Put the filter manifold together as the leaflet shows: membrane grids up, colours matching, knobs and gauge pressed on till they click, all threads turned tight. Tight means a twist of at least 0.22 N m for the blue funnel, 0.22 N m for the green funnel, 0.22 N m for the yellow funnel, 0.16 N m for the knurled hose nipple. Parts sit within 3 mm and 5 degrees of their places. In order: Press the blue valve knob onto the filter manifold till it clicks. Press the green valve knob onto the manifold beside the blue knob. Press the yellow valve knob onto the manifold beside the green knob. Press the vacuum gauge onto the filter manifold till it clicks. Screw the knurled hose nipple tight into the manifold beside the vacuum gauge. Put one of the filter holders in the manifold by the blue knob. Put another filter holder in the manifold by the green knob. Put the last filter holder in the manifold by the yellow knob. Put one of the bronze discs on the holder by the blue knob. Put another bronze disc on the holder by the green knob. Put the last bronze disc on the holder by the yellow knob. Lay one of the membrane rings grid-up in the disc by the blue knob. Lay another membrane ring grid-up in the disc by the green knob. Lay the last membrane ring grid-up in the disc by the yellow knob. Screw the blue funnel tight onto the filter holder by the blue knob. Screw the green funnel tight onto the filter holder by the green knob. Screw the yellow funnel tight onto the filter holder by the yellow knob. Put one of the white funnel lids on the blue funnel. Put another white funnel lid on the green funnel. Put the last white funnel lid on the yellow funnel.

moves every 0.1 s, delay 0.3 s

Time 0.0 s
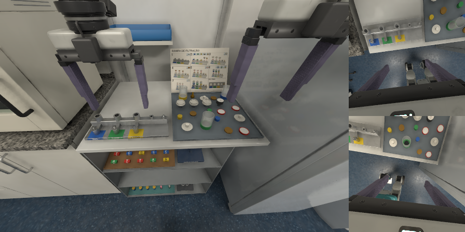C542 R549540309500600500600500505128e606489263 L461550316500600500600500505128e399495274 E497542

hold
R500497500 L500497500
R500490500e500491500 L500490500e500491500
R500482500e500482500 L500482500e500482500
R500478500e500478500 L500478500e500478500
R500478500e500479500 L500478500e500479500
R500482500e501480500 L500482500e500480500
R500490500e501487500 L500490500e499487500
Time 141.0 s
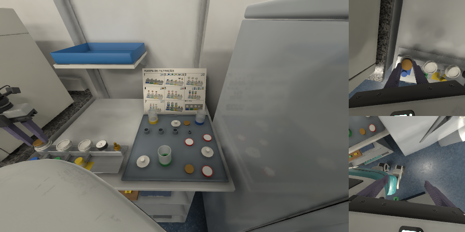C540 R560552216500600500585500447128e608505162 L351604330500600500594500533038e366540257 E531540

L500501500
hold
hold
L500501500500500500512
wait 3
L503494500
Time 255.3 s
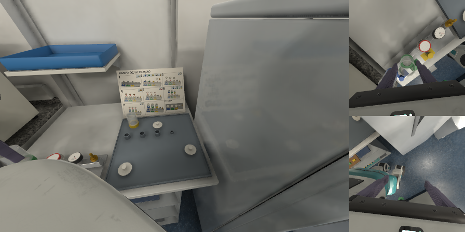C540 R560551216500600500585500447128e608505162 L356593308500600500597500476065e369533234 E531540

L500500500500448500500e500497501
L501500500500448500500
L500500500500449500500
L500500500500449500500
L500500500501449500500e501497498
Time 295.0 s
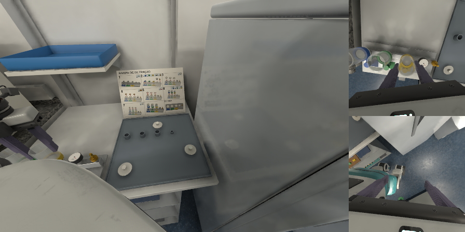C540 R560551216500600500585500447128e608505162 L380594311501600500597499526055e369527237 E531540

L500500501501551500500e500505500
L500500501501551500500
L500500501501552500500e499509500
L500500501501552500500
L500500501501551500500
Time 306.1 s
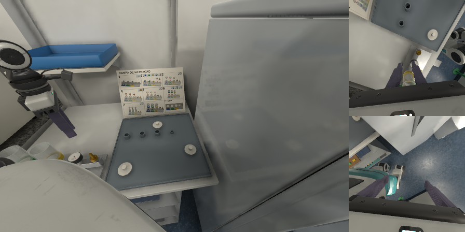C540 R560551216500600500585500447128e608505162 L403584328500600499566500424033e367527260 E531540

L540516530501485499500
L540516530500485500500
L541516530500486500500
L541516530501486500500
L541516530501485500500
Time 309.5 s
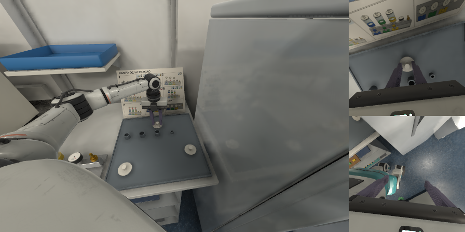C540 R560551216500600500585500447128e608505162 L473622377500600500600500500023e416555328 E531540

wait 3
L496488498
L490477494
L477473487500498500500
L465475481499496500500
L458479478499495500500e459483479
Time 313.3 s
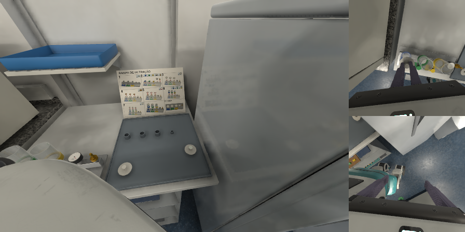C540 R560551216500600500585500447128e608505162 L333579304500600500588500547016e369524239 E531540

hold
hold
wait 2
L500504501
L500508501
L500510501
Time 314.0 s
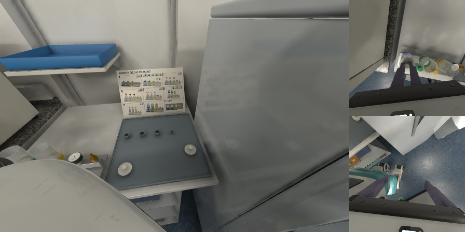C540 R560551216500600500585500447128e608505162 L333581304500600500588500547016e369525239 E531540

L500510501
L500506501
L500502500
hold
hold
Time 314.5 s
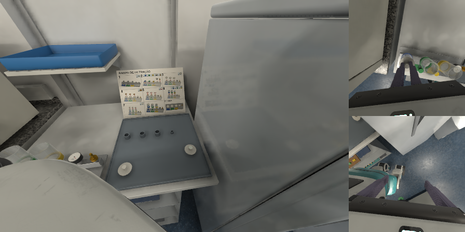C540 R560551216500600500585500447128e608505162 L333585304500600500588500547016e369526239 E531540

L500501500500500499512
hold
L500501500500500500500
hold
hold
hold
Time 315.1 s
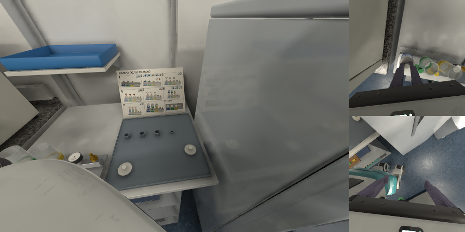C540 R560551216500600500585500447128e608505162 L333585304500600500588500547028e368527239 E531540

L501492500
L502480500
L512474502500501500505
L530476505500502500500
L544485508500504500500
L551496508500506500500
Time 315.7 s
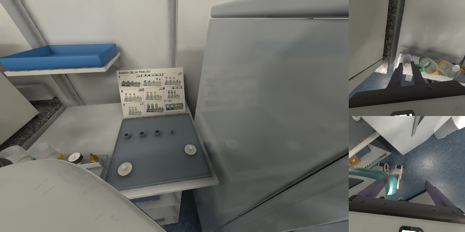C540 R560551216500600500585500447128e608505162 L334580304500600500588500547028e369524239 E531540

L553504509500507499500
L554508510500506499500e499506500
L554510510500506499500e498505504
L554510509500506499500e497505508
L554510509500506499500e497501512
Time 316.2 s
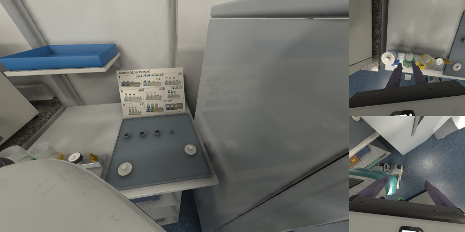C540 R560551216500600500585500447128e608505162 L356575308499600500592501540033e370523235 E531540

L554510510500505499500e496500517
L554510510500505498500e495501521
L554510510500506498500e495500526
L553510509500506499500e495501531
L553510509500506499500e497502539
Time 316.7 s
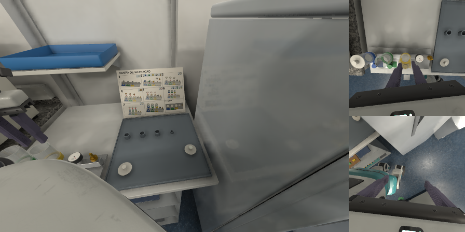C540 R560551216500600500585500447128e608504162 L385580313499600500595501530033e369524240 E531540

L554510510500506499500e498502544
L554510510500506499500e501504550
L553510509500505499500e505510555
L553510509500505499500
L553509509500506499500
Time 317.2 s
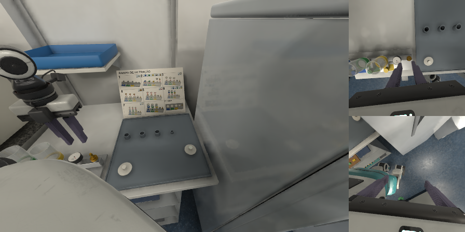C540 R560551216500600500585500447128e608505162 L414586317499600500598501519033e367524260 E531540

L553509509500506499500
L553509510501506499500
L553510510501506499500
L553510509500505499500
L553509509500505500500
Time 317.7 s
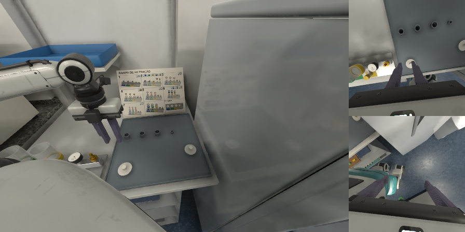C540 R560551216500600500585500447128e608505161 L443591322499600499600501509033e375533293 E531540

L553509509500506500500e551521540
L553510509500506499500
L553510509501506499500e548511526
L553510509501506499500e549504522
L553510509501506499500e550502518
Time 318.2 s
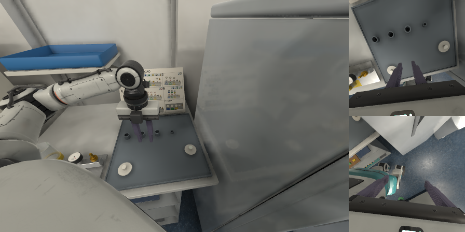C540 R560551216500600500585500447128e608505161 L472596327499600499600501499033e400548320 E531540

L553511509501506499500
L551516509500506499500
L547522509500506499500
L537526507501504499500
L523527504501502499500
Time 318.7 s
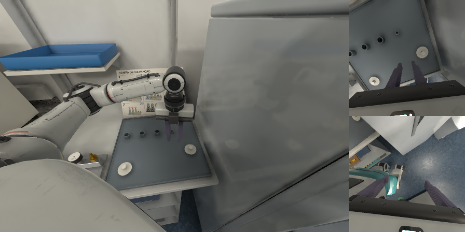C540 R560551216500600500585500447128e608504162 L501601331499600500599501488033e428552332 E531540

L510522502
L503513502
L500506501
hold
hold
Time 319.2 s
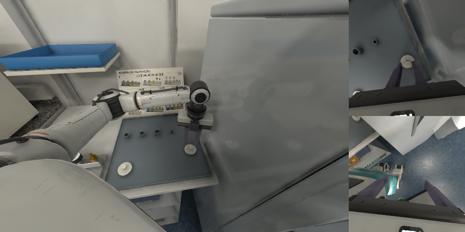C540 R560551216500600500585500447128e608504162 L518614334499600500598501482033e444558332 E531540

hold
hold
hold
L500507499
L500514497
L500515498
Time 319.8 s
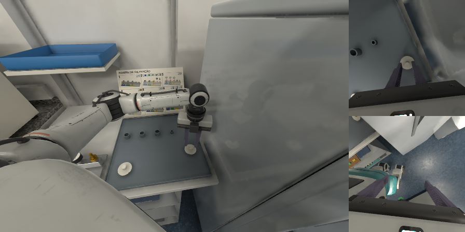C540 R560551216500600500585500447128e608504162 L518615334500600500598500482033e443558332 E531540

L501513499
hold
L500503500
hold
L499500500500500500467
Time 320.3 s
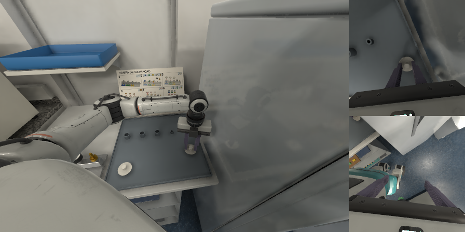C540 R560551216500600500585500447128e608504162 L518622333500600500598500482033e443561331 E531540

hold
hold
hold
hold
hold
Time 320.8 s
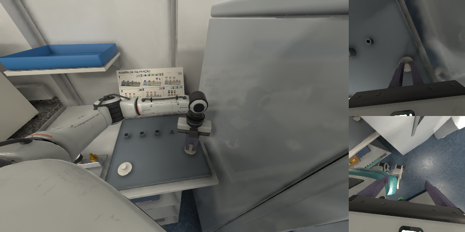C540 R560551216500600500585500447128e608504162 L518622333500600500598500482017e443561331 E531540

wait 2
L497487499
L492474499
L479468497500498500500
L464470494500496500500e467483501
L454474492499494500500e457485497
L450480491499493501500
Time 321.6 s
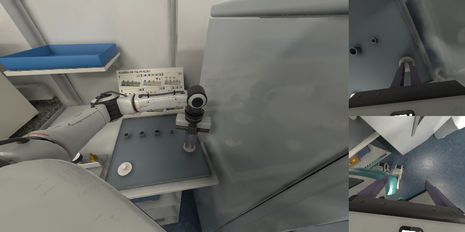C540 R560551216500600500585500447128e608504162 L515615333500600500598500482016e441559332 E531540

L448485491499493501500
L448486491499494501500
L447487491499494501500
L447487491499493501500
L447487491499493501500
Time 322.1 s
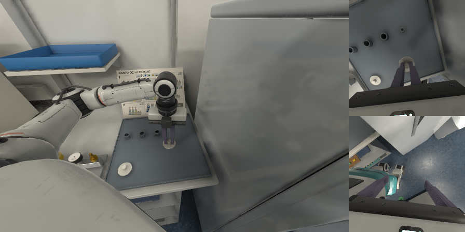C540 R560551216500600500585500447128e608505161 L487602328501600501600499494016e413551327 E531540

L447487491499494501500
L447487491499494500500
L448487491500493500500
L448487491500493501500
L448487491499494501500
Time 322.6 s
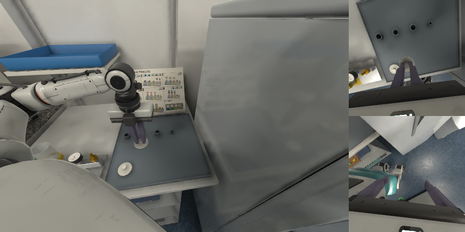C540 R560551216500600500585500447128e608505161 L458595324501600500600499506016e385540308 E531540

L448487491499494500500e475482439
L448487491500494500500
L447487491500493501500
L447486491499493501500
L448487491499494501500
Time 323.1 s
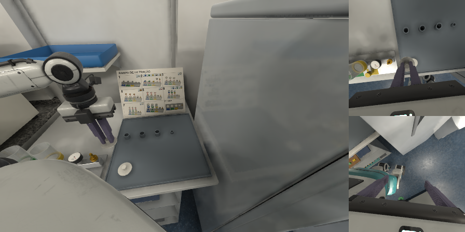C540 R560551216500600500585500447128e608505162 L433589320501600500599499517016e370530282 E531540

L448487491500494501500e500500456
L448487491500494501500e502502463
L448487492500494501500e504500470
L447487492500493501500e505498474
L447486491500493502500e504500479
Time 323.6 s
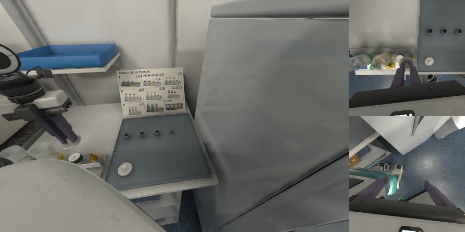C540 R560551216500600500585500447128e608505162 L404581315501600500596499529016e367526253 E531540

L447487491500493502500
L448490492500493501500
L448496492500493501500
L451503493500494501500
L464513495500496501500
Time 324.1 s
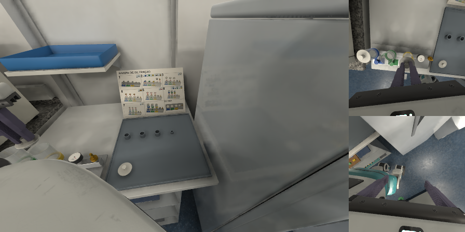C540 R560551216500600500585500447128e608505162 L375574310501600500591499541016e369527239 E531540

L480520498
L492516500
L498508500
L501503500
hold
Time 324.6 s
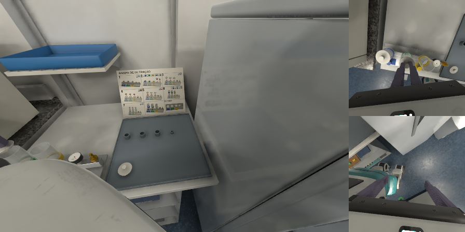C540 R560551216500600500585500447128e608505161 L356580308501600500588499547016e369528235 E531540

L500500501
hold
hold
hold
L500504500
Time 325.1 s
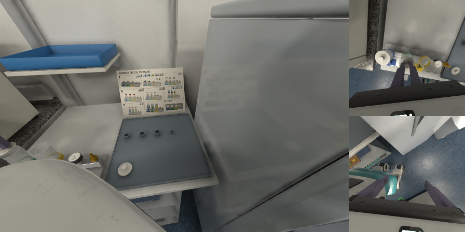C540 R560551216500600500585500447128e608505162 L356581308500600500588500547016e369529235 E531540

L500508501
L500510501
L500510500
L500506500
L500502500
hold
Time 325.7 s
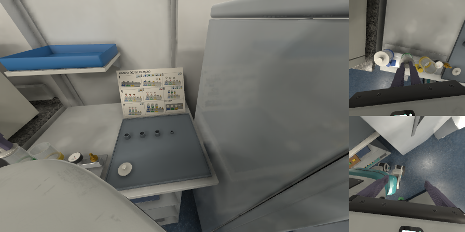C540 R560551216500600500585500447128e608505161 L356584308500600500588500547016e369530235 E531540

hold
L500501500500500500512
hold
hold
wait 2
L500500500
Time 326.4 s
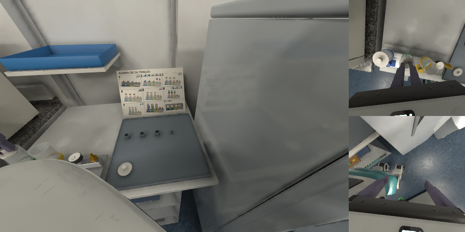C540 R560551216500600500585500447128e608505162 L356585308500600500588500547016e369530235 E531540

L501493500
L503481500
L515478503499501500505e499495505
L534485506499504500500
L547495508498507500500
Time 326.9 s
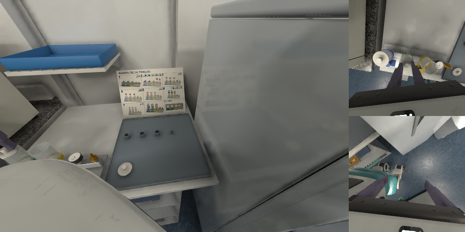C540 R560551216500600500585500447128e608505161 L357582308500600500588500547028e369528235 E531540

L551502508498508499500
L552506508498507498500
L553507508498507498500
L553508507498508499500e495503525
L552508507498508499500
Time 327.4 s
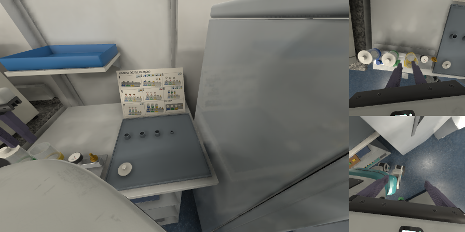C540 R560551216500600500585500447128e608505162 L377579311500600498592501538033e368527239 E531540

L552507506498508498500e498493531
L553507505498509498500e501487535
L553508503498508498500
L553508501499506499500
L552509498499505499500
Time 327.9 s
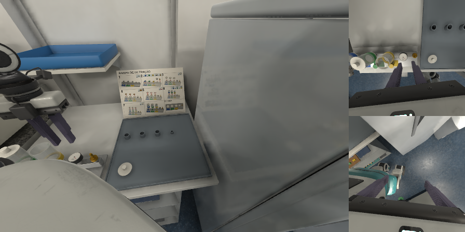C540 R560551216500600500585500447128e608505162 L406583314500600494597501524033e367526253 E531540

L551511494498506498500
L546519492498506498500
L537531492499505499500
L527542494499504499500
L517547496
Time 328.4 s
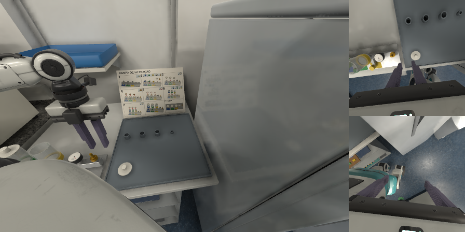C540 R560551216500600500585500447128e608505162 L434588313500600491599501512033e369526278 E531540

L508544498
L503536499501500499500
L501524500
L500512501
L500505501
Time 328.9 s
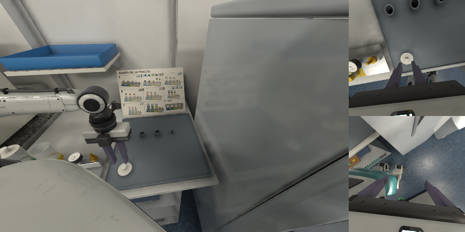C540 R560551216500600500585500447128e608505161 L445611310500599489600501507033e375532292 E531540

hold
hold
hold
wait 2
L499507499
L499513499
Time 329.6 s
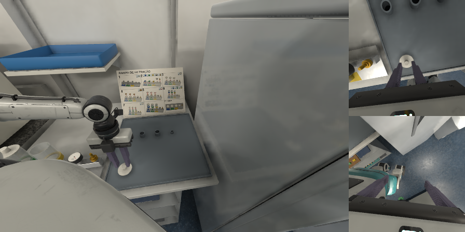C540 R560551216500600500585500447128e608505162 L445616310501599490600500507033e375532293 E531540

L499515499
L500512500
L500507500
hold
hold
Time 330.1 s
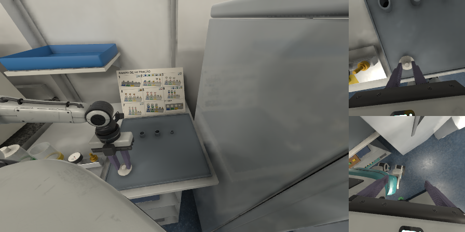C540 R560551216500600500585500447128e608505161 L445621310501599489600500507033e375533294 E531540

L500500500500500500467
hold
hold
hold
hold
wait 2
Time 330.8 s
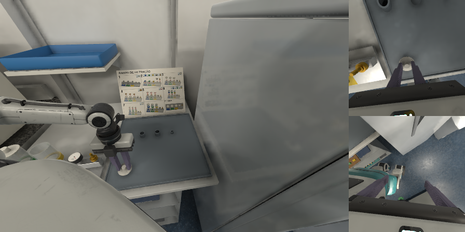C540 R560551216500600500585500447128e608505162 L445622310501599490600500507017e376533295 E531540

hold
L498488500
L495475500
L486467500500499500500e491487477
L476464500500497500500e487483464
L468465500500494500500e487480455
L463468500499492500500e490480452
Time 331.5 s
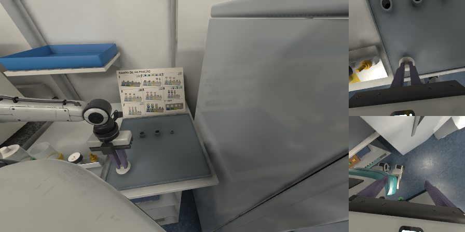C540 R560551216500600500585500447128e608505161 L444617310501599490600500507017e375531292 E531540

L460471500499491500500e493483451
L458472500499491501500e495487453
L457473500500492501500e499491458
L458474501500492501500
L458474501499492501500
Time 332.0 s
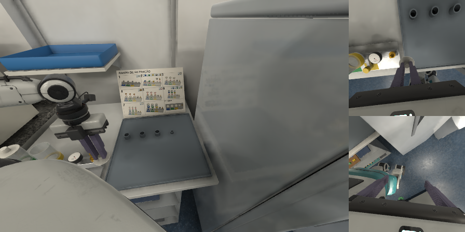C540 R560551216500600500585500447128e608505162 L424597310503599490598499521016e368520263 E531540

L458474500499492501500
L457475500500492500500
L456477500500492500500
L456481501500491501500e502499489
L458489501500491501500
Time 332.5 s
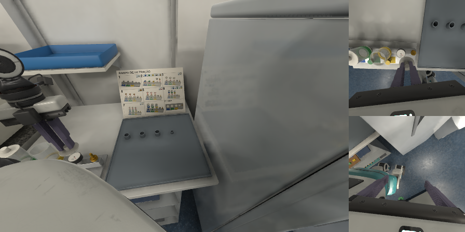C540 R560551216500600500585500447128e608505161 L403584310504599490594500534016e369517249 E531540

L469503501
L483514500500498501500
L493514501
L498508500500500501500
hold
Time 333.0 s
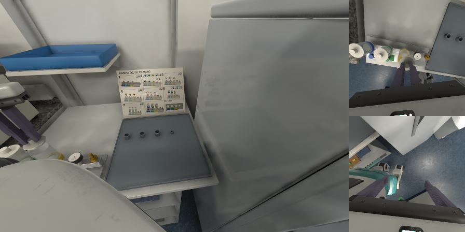C540 R560551216500600500585500447128e608505162 L381578311506599491588499547016e370517242 E531540

hold
hold
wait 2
L500504501
L501509501
L501511500
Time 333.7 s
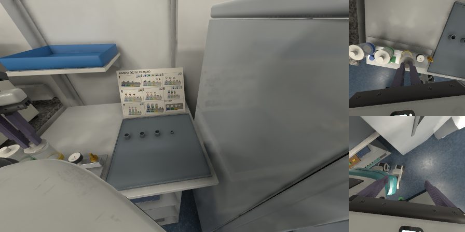C540 R560551216500600500585500447128e608505162 L380581311505599491588500547016e370517242 E531540

L500510500
L500506500
hold
hold
L500504500500500500512
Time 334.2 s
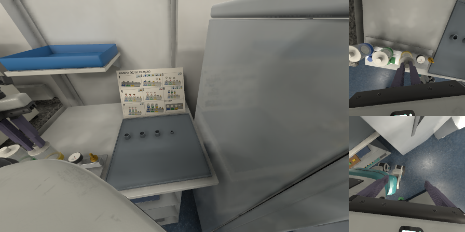C540 R560551216500600500585500447128e608505162 L380584311505599491588500547016e369518243 E531540

hold
hold
hold
hold
hold
L500497500
